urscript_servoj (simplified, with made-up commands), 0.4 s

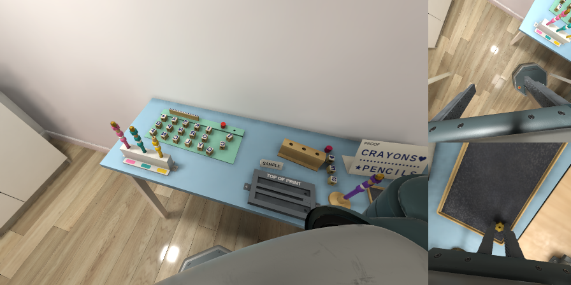R joints 77 137 -122 126 -108 52 -83, 33 -619 24, 0 0 -100, -97 26 0, 21. L joints 116 77 -86 117 -70 113 -135, 423 457 390, 0 0 -100, 0 -100 0, 128. Torso joints 842. Base. Camera 121 -26 651, 57 -21 -80, -35 -94 0
right: servoj([1.3441, 2.3881, -2.1231, 2.1913, -1.8799, 0.9054, -1.4430])
right: rq_move(213)
left: servoj([2.0245, 1.3445, -1.4982, 2.0499, -1.2231, 1.9728, -2.3597])
left: rq_move(0)
set_torso([0.842])
set_base([0.000, 0.000, 0.0000])

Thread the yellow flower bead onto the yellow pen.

right: servoj([1.2269, 2.3896, -1.9918, 2.2032, -1.7662, 0.8967, -1.4793])
right: rq_move(224)
left: servoj([2.0223, 1.3456, -1.4994, 2.0512, -1.2252, 1.9702, -2.3606])
set_torso([0.843])
set_base([0.000, 0.000, -0.0005])
